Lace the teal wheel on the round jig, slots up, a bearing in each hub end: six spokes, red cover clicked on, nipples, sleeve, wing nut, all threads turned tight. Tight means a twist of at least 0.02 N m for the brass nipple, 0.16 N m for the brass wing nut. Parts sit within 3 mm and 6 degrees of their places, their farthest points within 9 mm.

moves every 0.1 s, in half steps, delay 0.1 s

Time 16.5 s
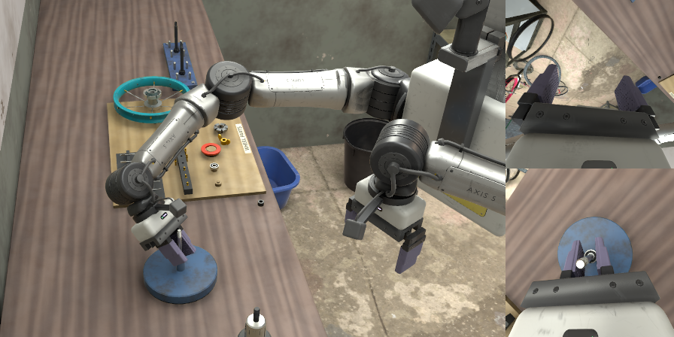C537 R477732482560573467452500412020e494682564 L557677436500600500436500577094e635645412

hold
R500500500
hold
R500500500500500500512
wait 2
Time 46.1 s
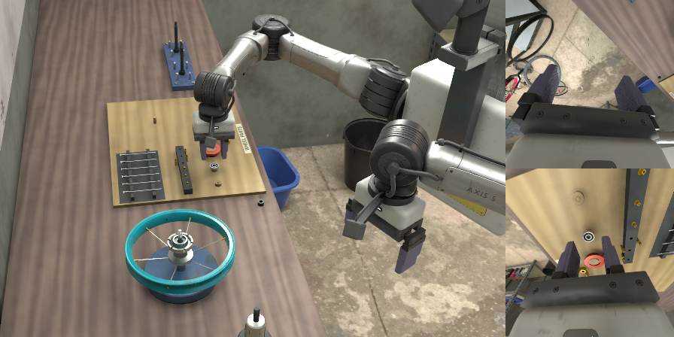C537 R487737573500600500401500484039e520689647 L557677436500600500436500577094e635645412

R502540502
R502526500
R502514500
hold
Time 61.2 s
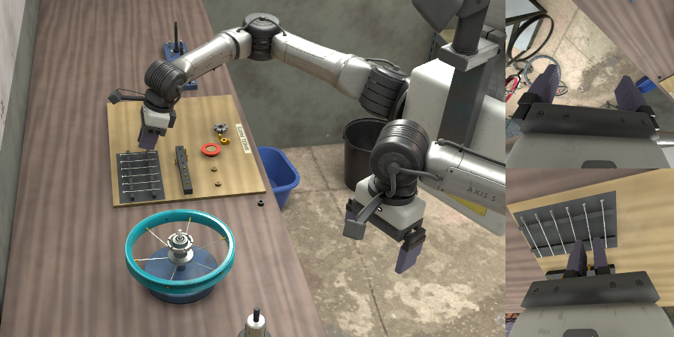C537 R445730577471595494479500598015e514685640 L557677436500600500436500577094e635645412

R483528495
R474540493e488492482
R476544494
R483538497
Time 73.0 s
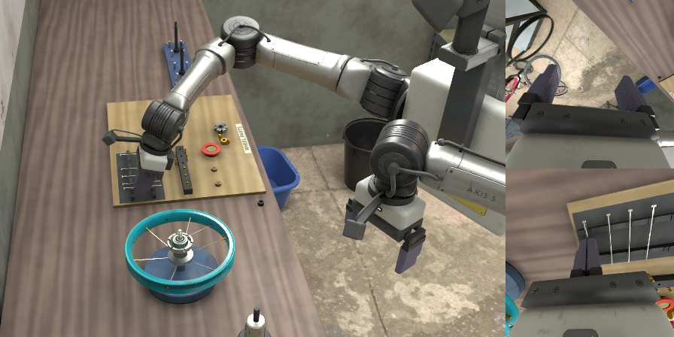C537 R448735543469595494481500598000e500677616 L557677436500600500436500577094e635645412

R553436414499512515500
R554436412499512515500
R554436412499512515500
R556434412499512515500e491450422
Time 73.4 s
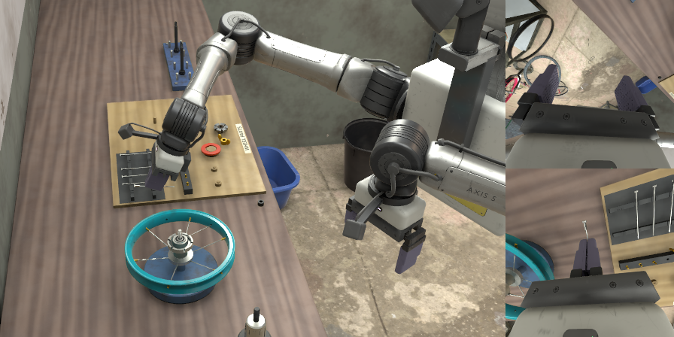C537 R458722526460591496489500599000e498669605 L557677436500600500436500577094e635645412

R556438412499514515500
R556442412499514515500
R556458412501512514500
R556474412501512514500e505466399
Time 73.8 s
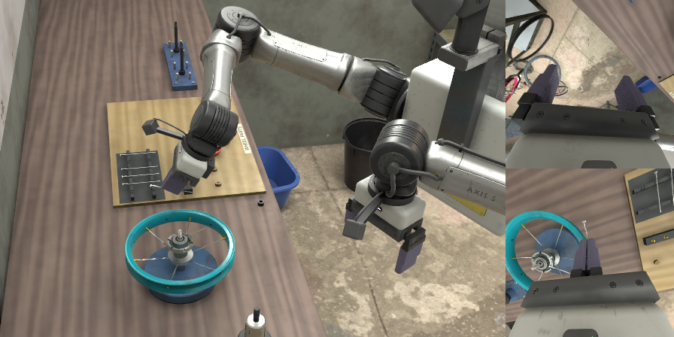C537 R471709506448586500499500600000e497660587 L557677436500600500436500577094e635645412

R553498416501514514500e508476396
R550514421499514516500e510488396
R544528432501510514500e511500408
R538530442500508512500
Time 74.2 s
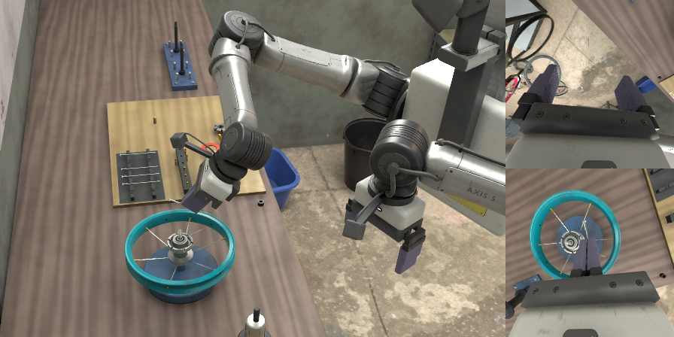C537 R482710489440580505509500600000e499657566 L557677436500600500436500577094e635645412

R527526458502508508500
R519516470499506506500
R509510484
R505504493
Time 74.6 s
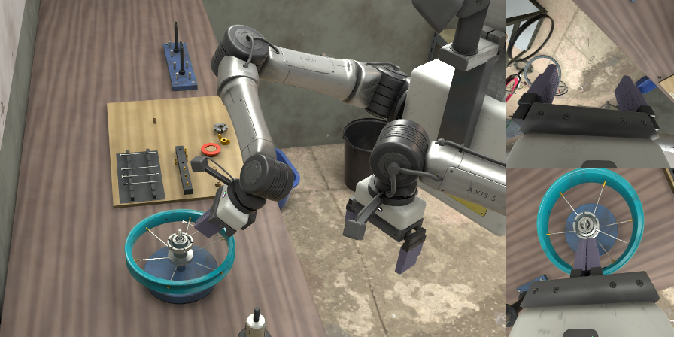C537 R486714483436577508513500599000e501658556 L557677436500600500436500577094e635645412

hold
R500500500
hold
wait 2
R500506500
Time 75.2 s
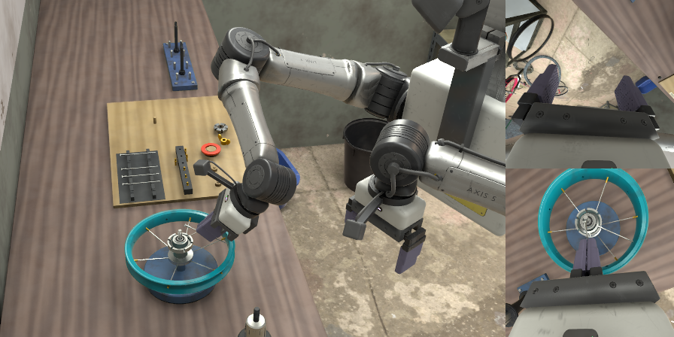C537 R486715482436577508513500599000e501658556 L557677436500600500436500577094e635645412

R502512500
R502522500502500500500
R502528500
R502532502500500498500
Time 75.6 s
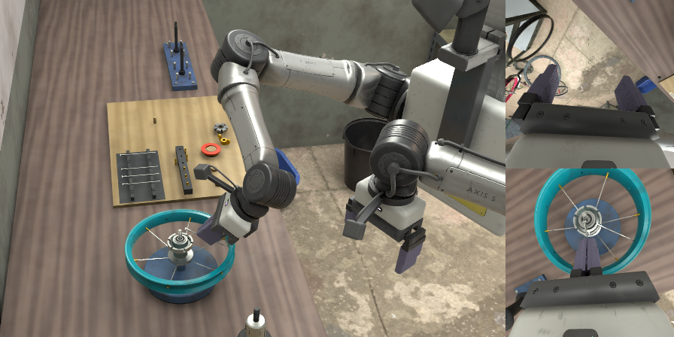C537 R487719482437577509513500599000e500660555 L557677436500600500436500577094e635645412

R504528501500500498500
R506520501500500498500
R510512498499500496500
R508508498499500494500
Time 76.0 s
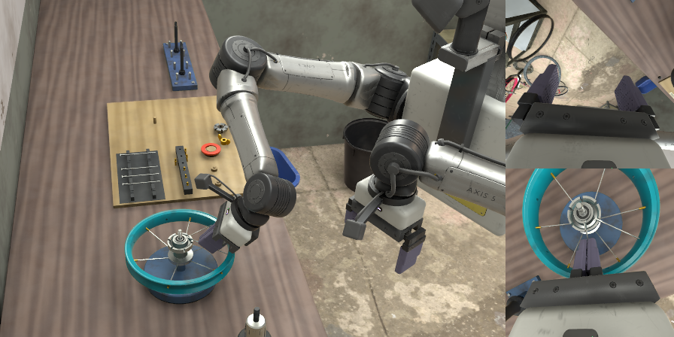C537 R488723482439578508513500599000e500663555 L557677436500600500436500577094e635645412

R506506499500500490500
R502506500499500486500
R500506500497500486500
R498504500498500490500
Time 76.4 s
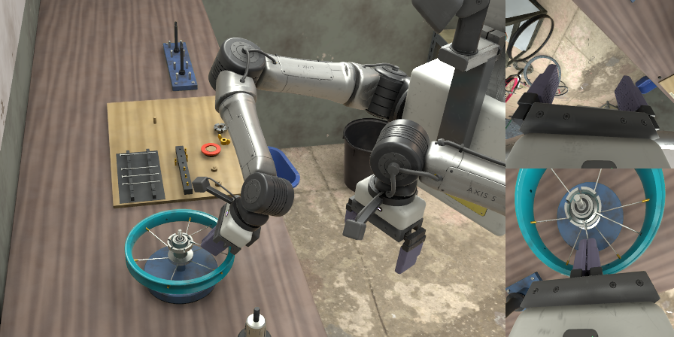C537 R489724482445583507513500599000e499664556 L557677436500600500436500577094e635645412

R498504500499500494500
R500502500
hold
hold
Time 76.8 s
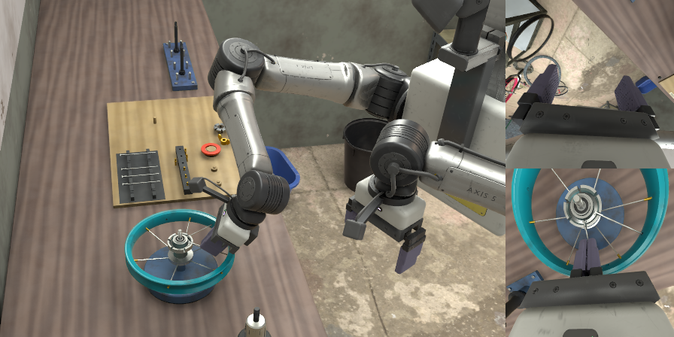C537 R489724482447584507513500599000e499665556 L557677436500600500436500577094e635645412

R500502502500500498512
hold
hold
hold
hold
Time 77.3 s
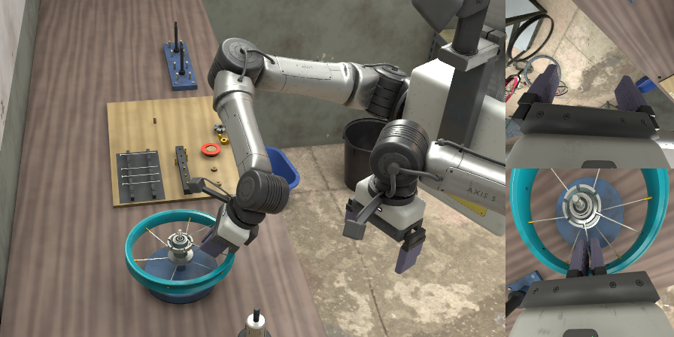C537 R489725482448585507513500599012e498665557 L557677436500600500436500577094e635645412

R500500498
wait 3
R500494500
R500488502
R495476507
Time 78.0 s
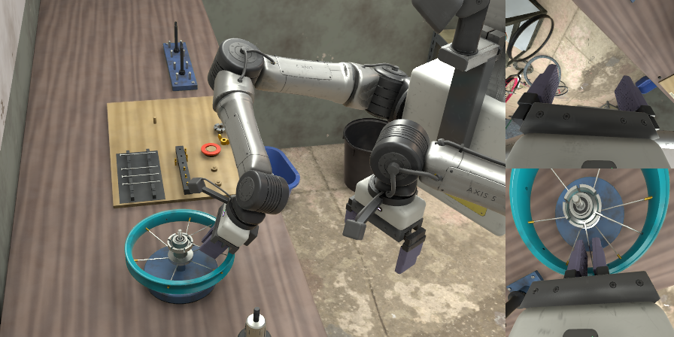C537 R489724482447585507513500599012e498664557 L557677436500600500436500577094e635645412

R489466516502498498500e500478522
R476458543501494496500e495474558
R461456573498488492500e489482592
R451464595500486490500e488492618
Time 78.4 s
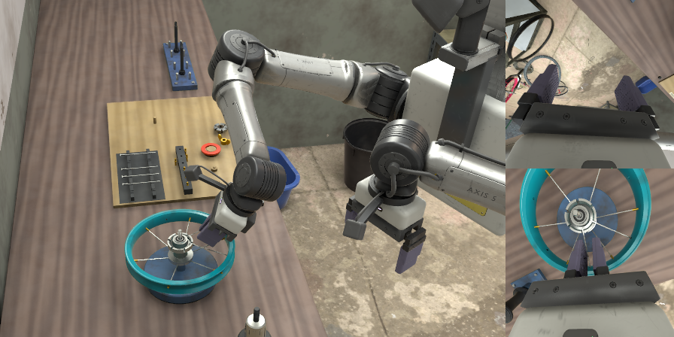C537 R485717488449586505510499600012e497660568 L558677435500600500436500577094e635645412

R446474602500486488500
R444492601500486488500
R444506601500486490500
R447524602500488490500
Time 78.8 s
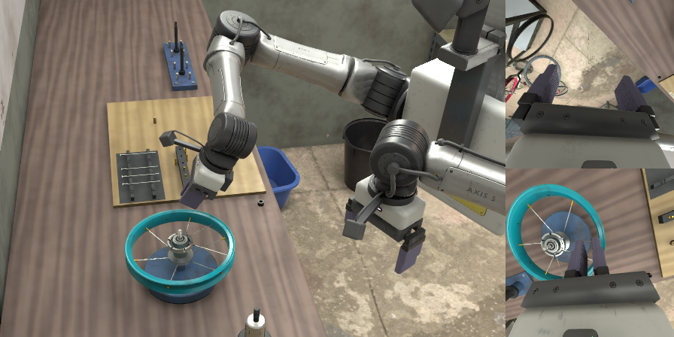C537 R473713511457590499498500600012e497663593 L557677435500600500436500577094e635645412

R447534604500488490500e514532601
R445540604502488489500
R445538602502488491500
R448540598502488491500
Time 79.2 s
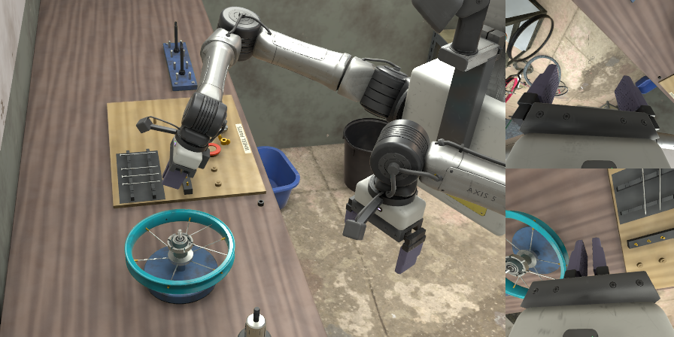C537 R461721533464593497489499599012e500671613 L557677436500600500436500577094e635645412

R450538591500488492500
R457532582500490492500
R466526568501492494500
R475518548501494496500
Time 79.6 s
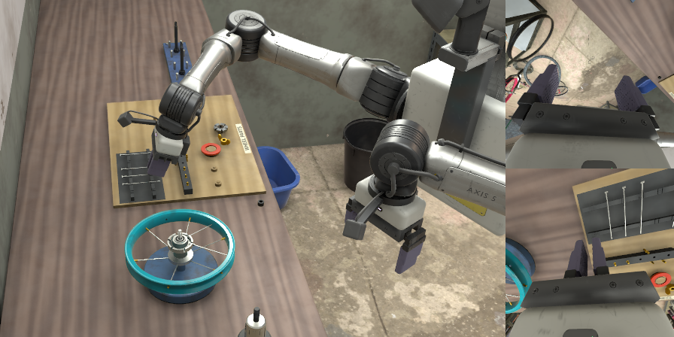C537 R453727548469595495482500598012e504678625 L557677436500600500436500577094e635645412

R482512532502496498500
R489506518
R494504509
R498502502500500500500
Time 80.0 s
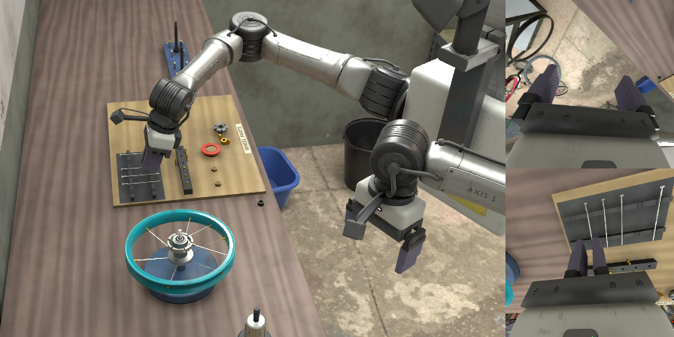C537 R450729555471595494480499598012e505679627 L557677436500600500436500577094e635645412

hold
hold
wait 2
R498504498
R491512498
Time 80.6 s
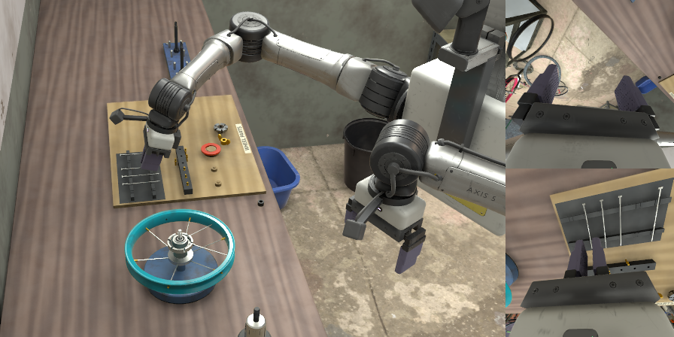C537 R450730555471595494480500598012e505679627 L557677436500600500436500577094e635645412

R483528495e493494487
R474542493
R476544494
R485542495
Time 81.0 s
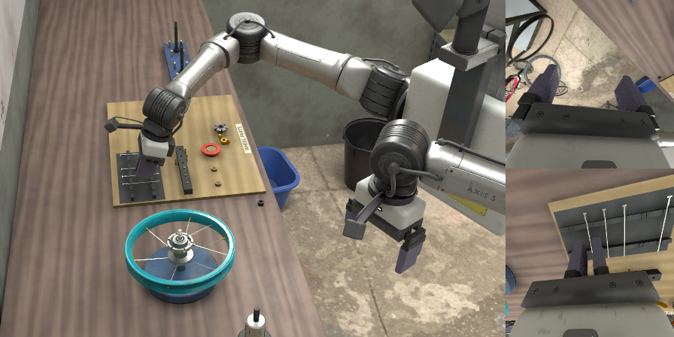C537 R445737553471595494480499598012e503679623 L557677436500600500436500577094e635645412

R494528499
R498514500
R500504500
hold
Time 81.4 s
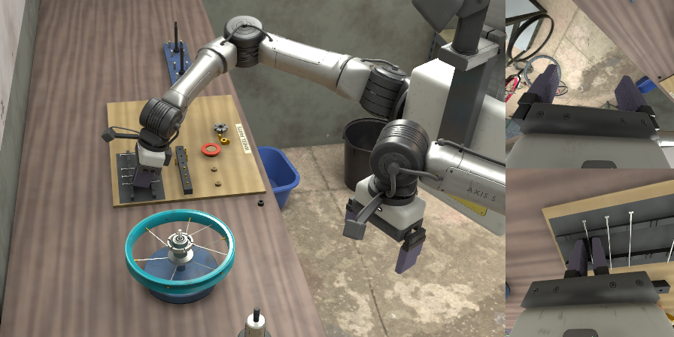C537 R444741553471595494480499598012e503680622 L557677436500600500436500577094e635645412

R500500500500498500488
hold
hold
hold
hold
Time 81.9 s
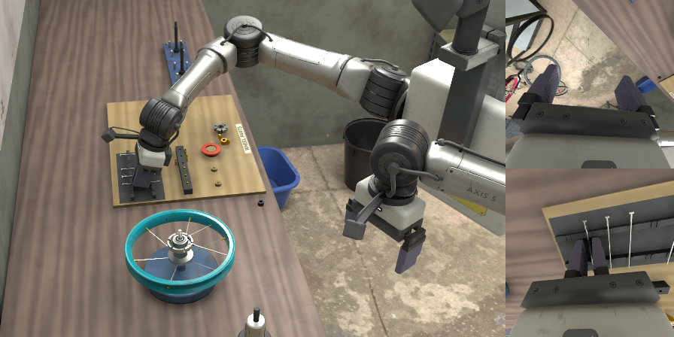C537 R444741553471595494479499598004e503680622 L557677436500600500436500577094e635645412

hold
hold
hold
R500494500
R502486498
